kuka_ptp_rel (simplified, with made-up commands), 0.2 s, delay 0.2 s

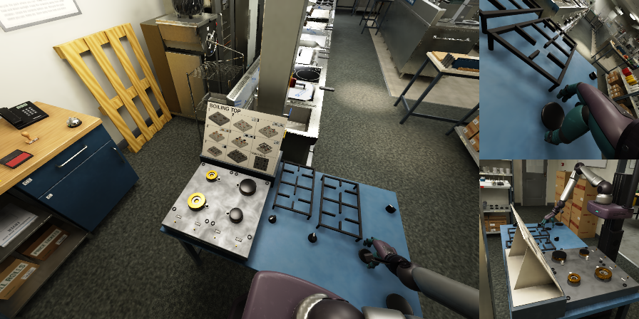R joints 78 70 32 109 -26 -11 -44, 411 -258 27, 0 0 -100, 100 1 0, 75, tips 15 2 125, 24 92 126, 6 92 126, -10 40 66, -21 39 60. Torso joints 822. Base. Camera 15 179 886, 62 23 -75, 35 -94 0

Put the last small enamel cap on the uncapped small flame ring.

GRIP(74.8)
